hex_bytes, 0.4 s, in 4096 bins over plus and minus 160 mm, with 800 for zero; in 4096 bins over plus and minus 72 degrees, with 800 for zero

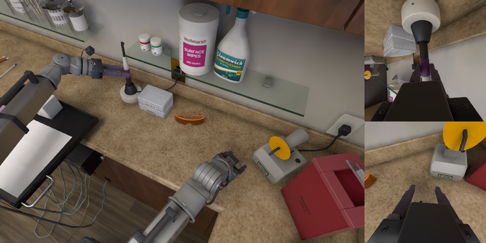R 190 659 319, 52 68 52, 63 10 -77, 54. L -236 598 701, 85 42 31, -34 -1 94, 23. Camera 747, 0 81 59, 100 -1 0

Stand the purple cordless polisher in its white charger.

78F81786A80080580053688F7FA8448007F9800FFF
